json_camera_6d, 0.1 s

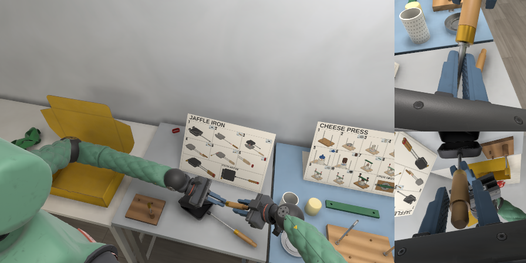R 156 280 1007, -65 5 76, -52 70 -48, 30. L 99 282 1071, 90 44 4, -39 84 -38, 8. Base. Camera 1136, -1 -70 -72
{"right": {"position": [0.156, 0.280, 1.007], "rotation": [0.558, 0.710, 0.430, -0.521, 0.702, -0.485], "gripper": 0.030}, "left": {"position": [0.099, 0.282, 1.071], "rotation": [0.205, -0.325, -0.923, -0.394, 0.836, -0.382], "gripper": 0.008}, "base": [0.000, 0.000, 0.000]}

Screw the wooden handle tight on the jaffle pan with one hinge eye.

{"right": {"position": [0.156, 0.279, 1.007], "rotation": [0.739, 0.297, 0.605, -0.199, 0.954, -0.225], "gripper": 0.030}, "left": {"position": [0.099, 0.281, 1.071], "rotation": [0.203, -0.326, -0.923, -0.394, 0.836, -0.382], "gripper": 0.000}, "base": [0.000, 0.000, 0.000]}
